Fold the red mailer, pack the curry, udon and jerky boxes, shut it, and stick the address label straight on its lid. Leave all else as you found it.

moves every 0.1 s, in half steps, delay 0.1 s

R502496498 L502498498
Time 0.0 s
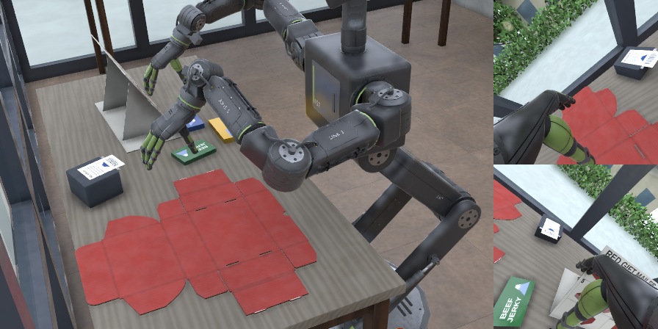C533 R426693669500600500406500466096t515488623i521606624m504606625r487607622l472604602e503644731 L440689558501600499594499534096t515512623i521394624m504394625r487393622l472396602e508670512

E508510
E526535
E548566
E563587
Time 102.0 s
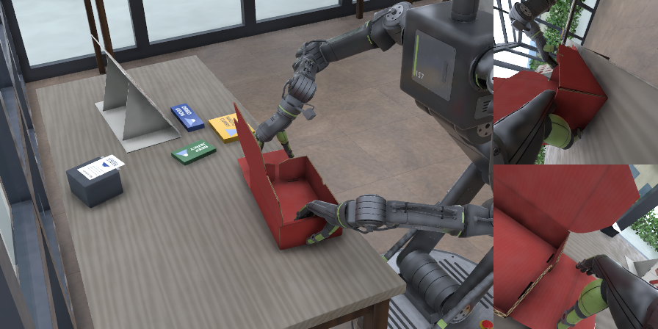C533 R501730616500600500404500472096t515489623i521604625m504604625r487605622l472602604e539690698 L522741538445584501527519406005t511464623i520445623m503444626r488440621l472439609e625711509

hold
R494502498
R493504497
hold
hold
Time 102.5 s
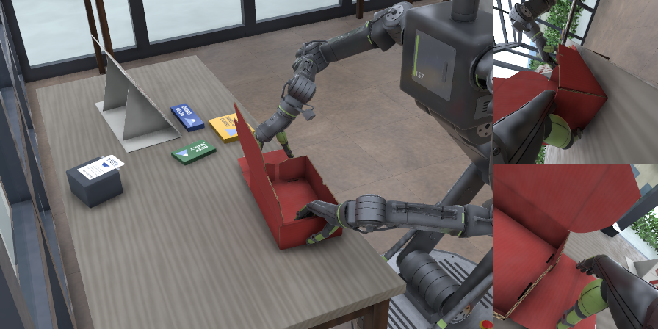C533 R501730616500600500404500472096t515489623i521604625m504604625r487605622l472602604e539690698 L522741538445584501527519406005t511464623i520445623m503444626r488440621l472439609e625711509

hold
L504544501497502501500
L504544501494502500500
L504542501490502498500
L504540501490502498500
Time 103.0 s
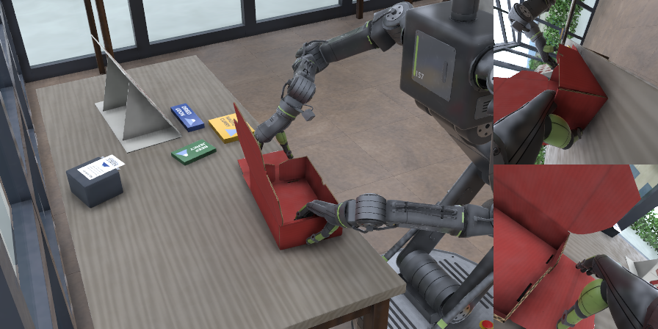C533 R501730616500600500404500472096t515489623i521604625m504604625r487605622l472602604e539690698 L522741538445584500528518406005t511465623i520445623m503444626r488440621l472439609e625710509

L502540501492502499500
hold
hold
hold
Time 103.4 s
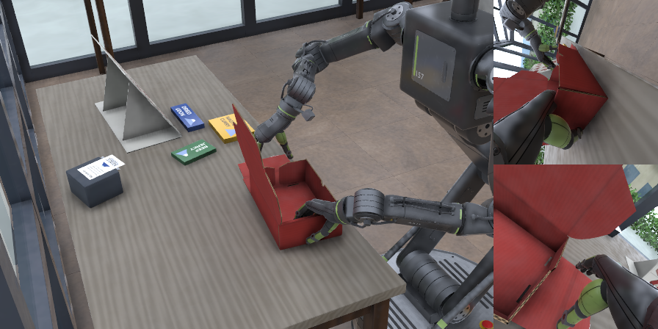C533 R501730616500600500404500472096t515489623i521604625m504604625r487605622l472602604e539690698 L522741538446584496528513405005t511465623i520445623m503444626r488440621l472439609e624710509

Rm500499500
Ri498500500m500486499r500493501l500501500
Rt500499500i496501499m500460488r500467497l501484505
Ri495501499m501447466r502440472l505452499
Ri496502499m502459454r503448452l507440473
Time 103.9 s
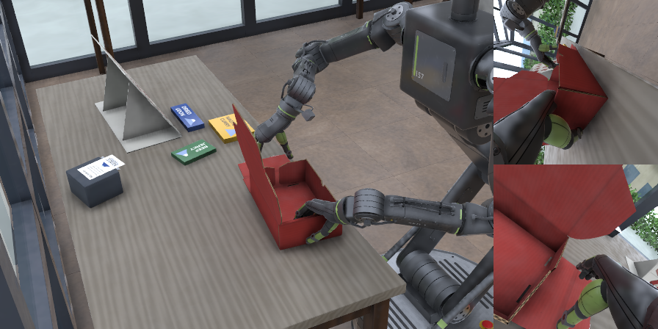C533 R501730616500600500404500472084t515489623i518603625m504573618r487580621l473590608e539690698 L522741538446584496528514405005t511465623i520445623m503444626r488440621l472439609e624710509

Rt500499500m502481465r503474452l505460453
Rl502487461
Rm500499494l500500484
Rr500501497l500501495
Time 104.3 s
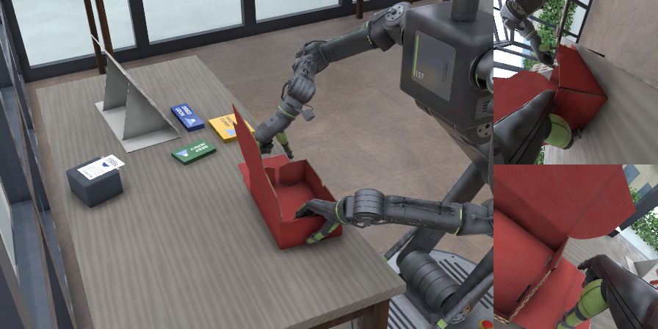C533 R501730616500600500404500472071t515488623i515605624m506543576r490540568l478538563e539690698 L522741538446584496528514405005t511465623i520445623m503444626r488440621l472439609e624710509

R497502501501496503500t500510501i500490501
R494502510502486505500t500516501i500489502
R490506520505472509500t500514498i500487500
R487508527506462511500t500511493i500487491
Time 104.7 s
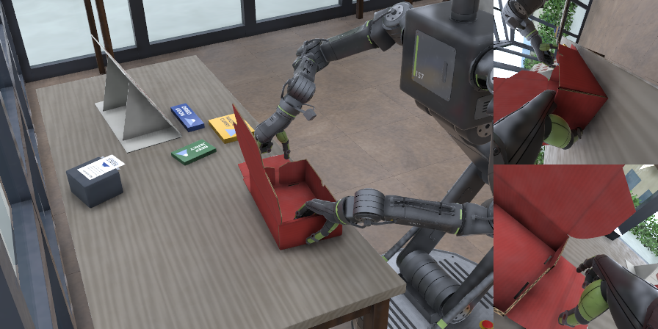C533 R500730617497600501406498465054t515501624i515595625m506543574r490541566l478539560e539689700 L522741538446584496528514405005t511465623i520445623m503444626r488440621l472439609e624710509

R487510533507458514500t501512485i500488487
R486510535507456516500t501510485i501490484
R487512533507456516500t500504491i500497492
R487516532507458516500t500503496i500500499
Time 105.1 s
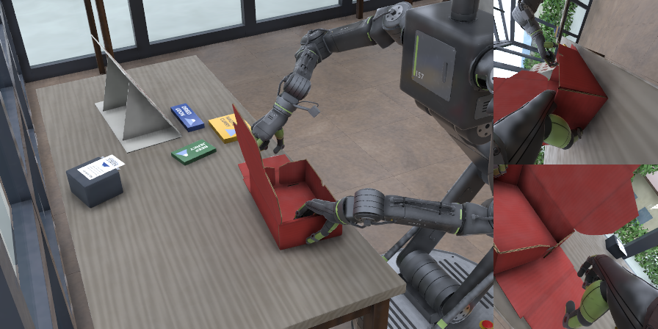C533 R497732625485599504423491437031t516515609i516578610m506543574r490541566l478539560e544684710 L522741538446584496528514405005t511465623i520445623m503444626r488440621l472439609e624710509

R486520531507458516500t500505498i500499502m500500499r500500499l501500499
R486524529507456516500t500501499i500498498m501500500r500499500
R490526526507456516500m500500501
R493532519507456516500m500500501
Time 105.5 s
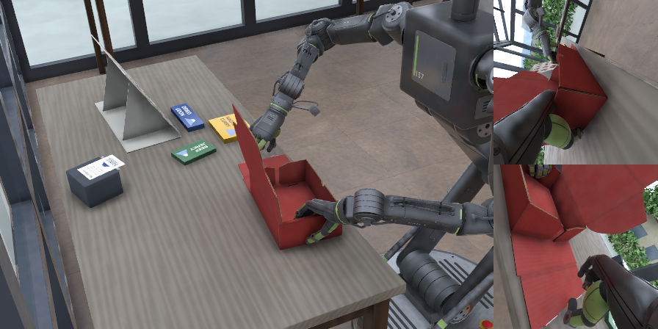C533 R494737632472596503448488416027t516518607i516577609m506543574r490540566l479539560e548679718 L522741538446584496528514405005t511465623i520445623m503444626r488440621l472439609e624710509

R493532512506462513500
R496522505505474509500
R498512499502486505500r500501500
R497506497502494501500
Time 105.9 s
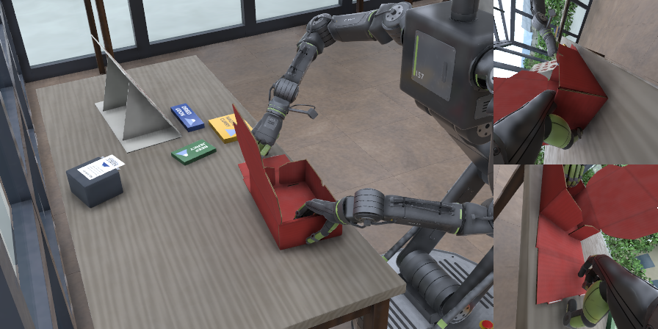C533 R493742634464593499471488405028t516517607i516577608m506543574r490540566l479539559e550676721 L522741538446584496528514405005t511465623i520445623m503444626r488440621l472439609e624710509

hold
hold
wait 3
R501500496
hold
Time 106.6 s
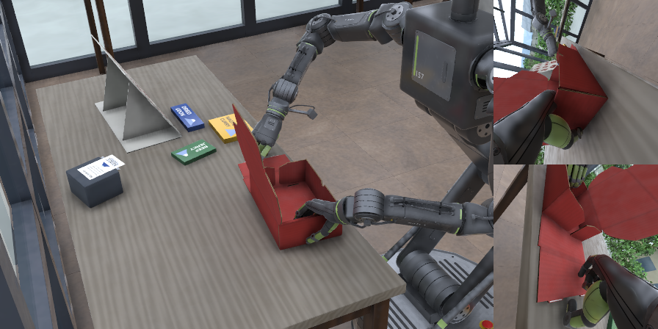C533 R493742634464593499472488405028t516517607i516577608m506543574r490540566l479539559e549676720 L522741538446584496528514405005t511465623i520445623m503444626r488440621l472439609e624710509

hold
hold
R497502497
R494506498
R494508498
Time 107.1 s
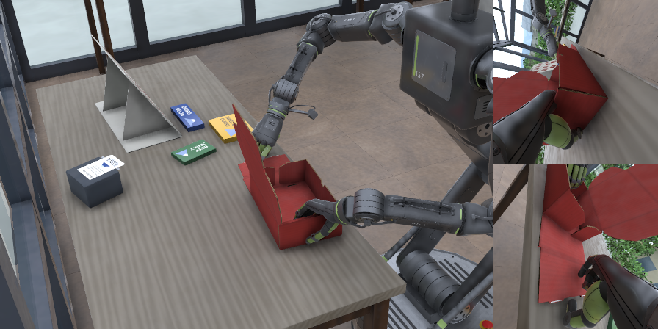C533 R493742634464593499472488405028t516517607i516577608m506543574r490540566l479539559e550676720 L522741538446584496528514405005t511465623i520445623m503444626r488440621l472439609e624710509

R497508497
R497506497
R497504497
R498504495
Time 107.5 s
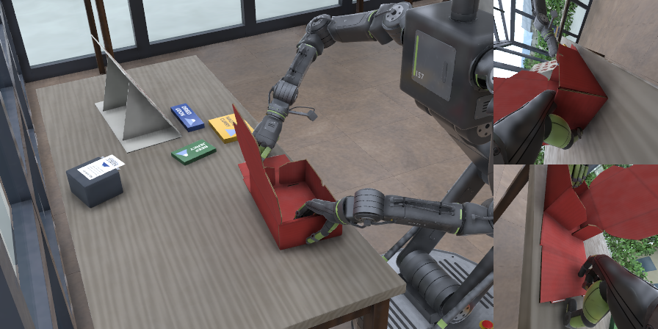C533 R493744634464593499472488405028t516517607i516577608m506543574r490540566l479539559e549676720 L522741538446584496528514405005t511465623i520445623m503444626r488440621l472439609e624710509

R500506489
R502504484
R501504481t501499500
R500504483
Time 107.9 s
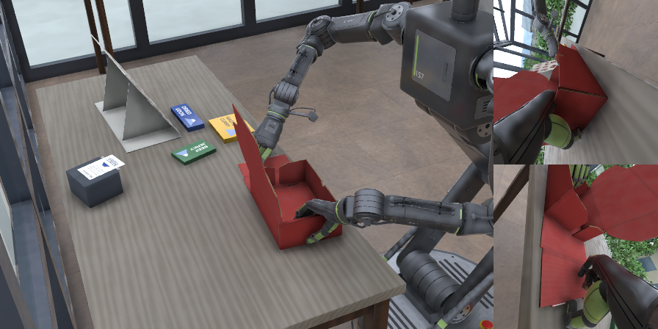C533 R494744633464593500472489405029t514516607i516577608m506543574r490540566l479539559e549677719 L522741538446584496528513405005t511465623i520445623m503444626r488440621l472439609e624710509

R501504486
Rt503501500
Rt504502500
Rt505502499
hold
Rt506503499
R498500495500500500500t506503499
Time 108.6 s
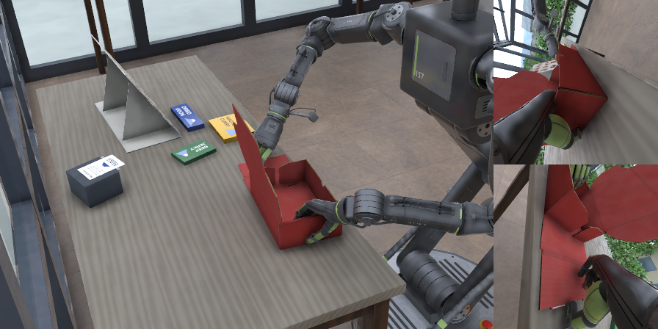C533 R494744632464593500472489405030t514515607i516577608m506543574r490540566l479539559e549678719 L522741538446584496528513405005t511465623i520445623m503444626r488440621l472439609e624710509

R500500494498500499500t506503499
R503496488494498500500t505503499
R503488486
R503476486t505503498
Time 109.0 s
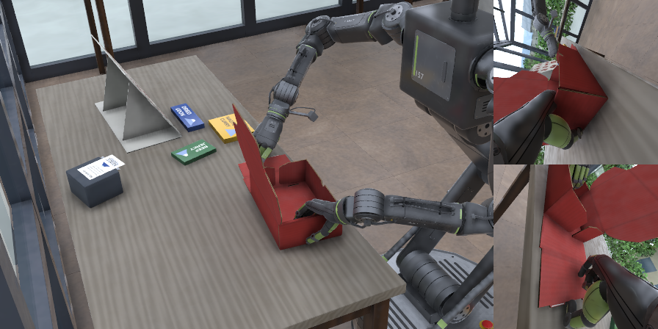C533 R494743632464593498473488404029t516516608i516577608m506543574r490540566l479539559e549677719 L522741538446584496528514405005t511465623i520445623m503444626r488440621l472439609e624710509

R502464484
R503458482
R503452477
R504458478t504503497
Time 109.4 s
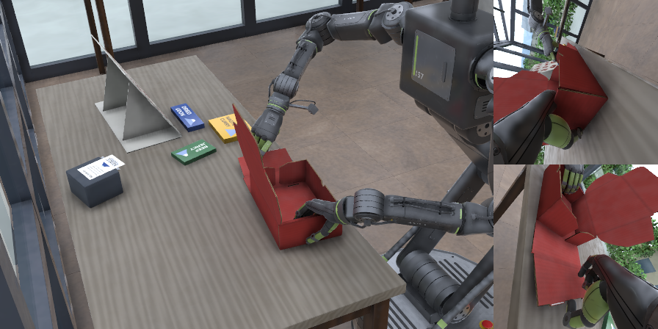C533 R494736632463593498473487404029t517516607i516577608m506543574r490540566l479539559e549674720 L522741538446584496528514405005t511465623i520445623m503444626r488440621l472439609e625710509

R502478484
Rt502502498
Rt502500499
hold
R501494486t501499499
